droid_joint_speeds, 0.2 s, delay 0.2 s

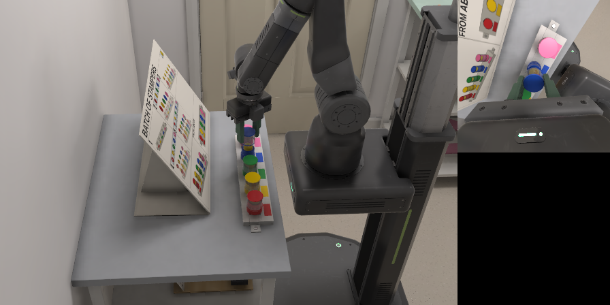R joints 0 21 133 0 26 -121, 279 -67 100, 0 0 -100, -86 -51 0, 39. Torso joints 469. Base. Camera 385 1047 1013, -4 -75 -66, -100 5 0

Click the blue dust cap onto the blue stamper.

[0.00, 0.18, 0.04, 0.00, -0.22, 0.02, 1.00, 0.000, 0.000, 0.000, 0.00]
